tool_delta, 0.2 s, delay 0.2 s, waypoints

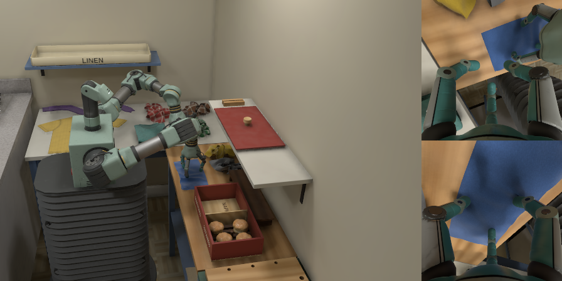R -52 1136 1734, 0 100 0, -97 0 -22, 85, tips 0 -51 147, 43 25 147, -44 25 147. L -105 1037 1869, 22 95 -20, 43 -28 -86, 50, tips 0 33 147, 28 -17 146, -28 -17 146. Base. Camera 1156, 2 49 87, 100 -4 0

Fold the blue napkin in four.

R500500505500500500501t500500500i500500500m500500500 L500500500500501499501t500500500i501500500m500500500 B500500500
